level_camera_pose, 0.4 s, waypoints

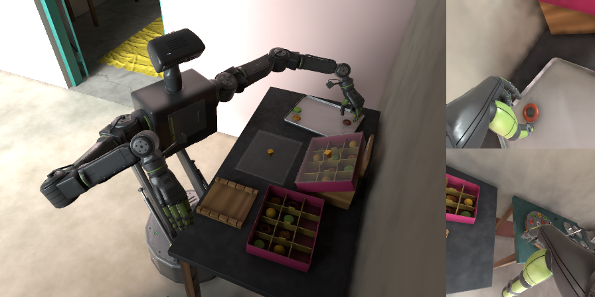R -145 815 600, 0 100 0, 61 0 -79, 96, tips 15 -12 123, 21 106 124, 4 106 125, -13 107 122, -28 104 102. L 577 1010 1266, 0 100 -1, -62 1 79, 34, tips 15 -13 124, 15 -80 125, 6 -43 74, -10 -40 66, -21 -39 59. Base. Camera 1053, -1 69 72, 100 2 0
R464704400500600500561500421096t500500500i500500500m500500500r500500500l500500500 L644752567500600499438501579034t500500500i500500500m500500500r500500500l500500500 B500500500

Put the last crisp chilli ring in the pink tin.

L644759567500600499439501579034m500500499
